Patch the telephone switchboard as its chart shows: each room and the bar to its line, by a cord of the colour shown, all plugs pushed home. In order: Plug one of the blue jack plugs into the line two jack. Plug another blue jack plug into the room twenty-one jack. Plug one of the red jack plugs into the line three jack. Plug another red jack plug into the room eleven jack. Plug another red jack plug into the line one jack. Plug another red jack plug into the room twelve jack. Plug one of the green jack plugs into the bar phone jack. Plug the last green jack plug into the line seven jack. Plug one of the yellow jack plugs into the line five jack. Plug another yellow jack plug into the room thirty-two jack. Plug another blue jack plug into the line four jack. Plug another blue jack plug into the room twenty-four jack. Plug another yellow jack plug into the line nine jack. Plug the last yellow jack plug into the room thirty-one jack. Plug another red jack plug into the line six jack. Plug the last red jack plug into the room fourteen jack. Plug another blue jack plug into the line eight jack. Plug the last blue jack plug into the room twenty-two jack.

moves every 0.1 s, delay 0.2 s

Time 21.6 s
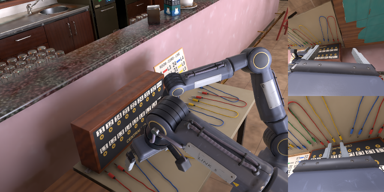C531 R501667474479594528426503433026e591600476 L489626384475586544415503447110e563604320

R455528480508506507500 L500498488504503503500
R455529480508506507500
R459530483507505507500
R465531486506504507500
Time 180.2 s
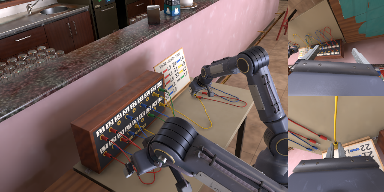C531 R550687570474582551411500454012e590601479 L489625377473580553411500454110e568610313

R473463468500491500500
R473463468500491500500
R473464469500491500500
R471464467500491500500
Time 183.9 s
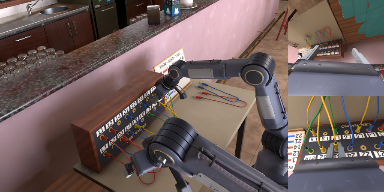C531 R495663516454582533443500418012e585597452 L489625377473580554411500454110e568610313

R496499505
R495499505
R496499505
R496499505
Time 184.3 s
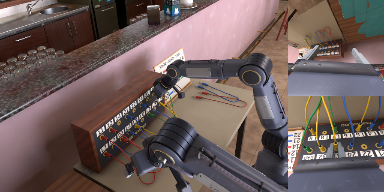C531 R494663517453582532443500418012e583598454 L489625377473580554411500454110e568610313

R495499506
R493499507
R492499508
R491499509
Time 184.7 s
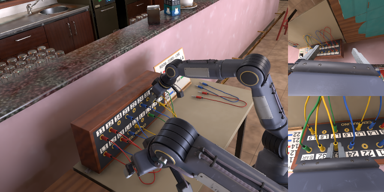C531 R493662518454583532443500418012e582599454 L489625377473580554411500454110e568610313

R493499508
hold
R497499504
hold
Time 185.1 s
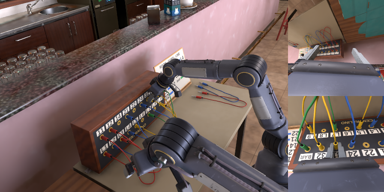C531 R491662519454583532443500418012e580600455 L489625377473580554411500454110e568610313

hold
R499499502
R501499501501500501514
R502499501
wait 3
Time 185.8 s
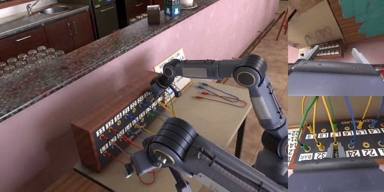C531 R491663519454583532443500418012e580600455 L489625377473580554411500454110e568610313

hold
R501499499
hold
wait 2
R507492496
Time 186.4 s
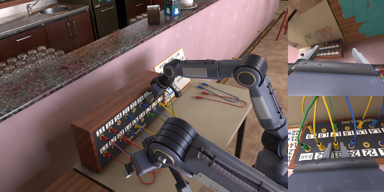C531 R491662519453582532443500418026e580600455 L489625377473580554411500454110e568610313

R513484491e514493490
R522478485500500501500e525488486
R529480485501499501500
R536487502501498502500
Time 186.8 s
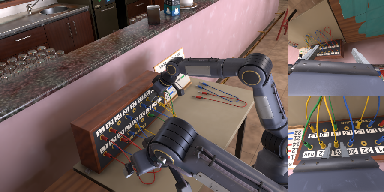C531 R494658517453582533443500418026e583598453 L489625377473580554411500454110e568610313

R540494523502498503500
R539498539502498504500
R536500543502497504500
R536502544502497503500
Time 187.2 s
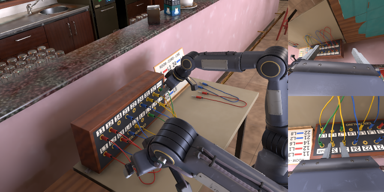C531 R509654521449580533445500416026e598593454 L489625377473580554411501454110e568610313

R535505541502497503500
R536510540502497503500
R536516538502498503500
R536521535502498504500
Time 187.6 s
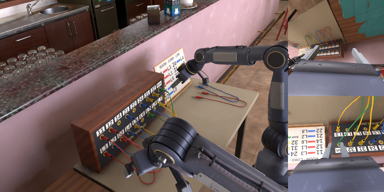C531 R522655539444576533449499414026e609593466 L489625377473580554411500454110e568610313

R535525532502497504500
R537527532502497503500
R536528531502497503500e499507518
R536528530502497503500e496508520
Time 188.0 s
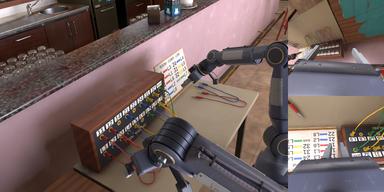C531 R537665555439572532452499412026e615595475 L489625377473580554411500454110e568610313

R536528531503498503500e495510523
R536527531503498504500e495512527
R535528530502497504500
R533530528502497503500
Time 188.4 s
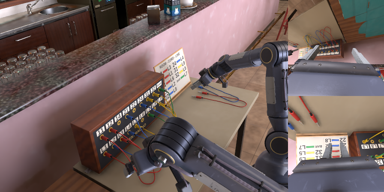C531 R551676568434568532455499410026e614598484 L489625377473580554411500454110e568610313

R527531523502498502500
R518529514502499502500
R508523506
R502512501
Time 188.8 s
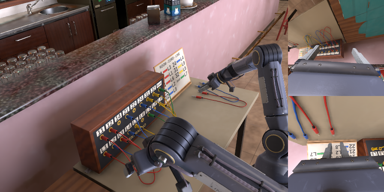C531 R563689580430565531459499409026e611606496 L489625378473580554411500454110e568610313

hold
hold
hold
hold
hold
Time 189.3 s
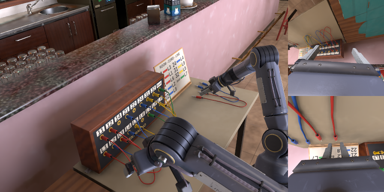C531 R564694580430564531459500409026e610609500 L489625378473580553411500454110e568610313

hold
R500499499
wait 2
R500500499
hold
R500501499
R498507500500501500500
R495514502500502499500
R495517502
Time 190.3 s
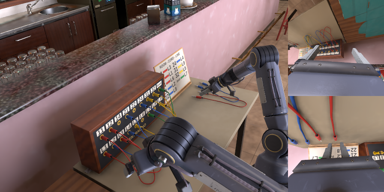C531 R563695580430564531459500409026e610609500 L489625377473580553411500454110e568610313

R497515501
R500508500
hold
hold
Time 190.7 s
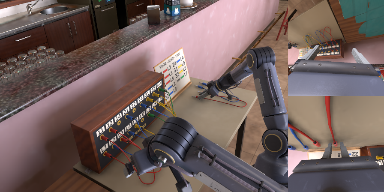C531 R562701581431565532457500409026e608611503 L489625378473580553411500454110e568610313

R500499500500500500474
hold
hold
hold
hold
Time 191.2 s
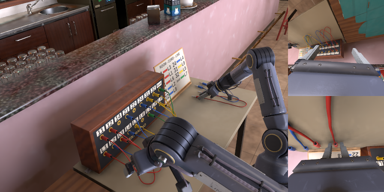C531 R562702581431565532457500410026e608612504 L489625378473580553411500454110e568610313

hold
hold
hold
R500489499
R498477497500501500500
